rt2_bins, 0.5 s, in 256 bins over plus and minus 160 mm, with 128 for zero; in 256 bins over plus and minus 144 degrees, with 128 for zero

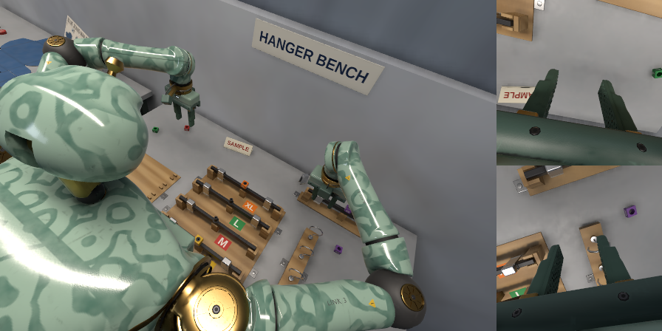R 526 -324 180, 12 -12 -98, -7 -99 12, 42. L 507 223 207, 1 -1 -100, -1 100 -1, 50. Base. Camera 49 -261 751, 59 26 -76, 54 -83 14

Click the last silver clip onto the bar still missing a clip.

0 171 149 117 122 134 163 157 129 146 131 128 128 128 140 128 128 128
